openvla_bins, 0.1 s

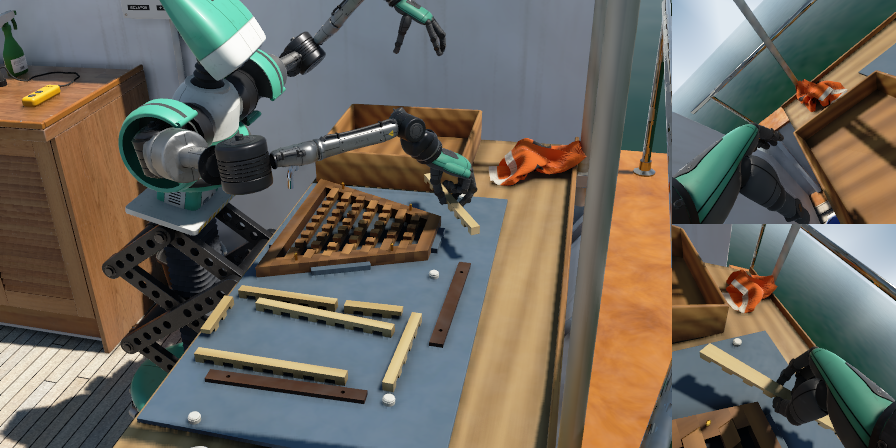R 242 -57 1620, 4 82 58, 97 -18 18, 0, tips 14 32 124, 21 61 125, 6 34 76, -13 62 122, -19 33 63. L 219 -464 2027, 5 88 48, -95 -11 30, 96, tips 15 12 123, 21 -106 124, 4 -106 125, -12 -107 122, -28 -104 102. Base. Camera 1677, -6 -88 -48

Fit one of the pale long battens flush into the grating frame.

118 128 129 127 116 121 1 128 128 128 128 128 128 128 128 128 128 128 128 128 128 128 128 128 128 128 128 128 255 128 128 128 128 128 128 128 128 128 128 128 128 128 128 128 128 128 128
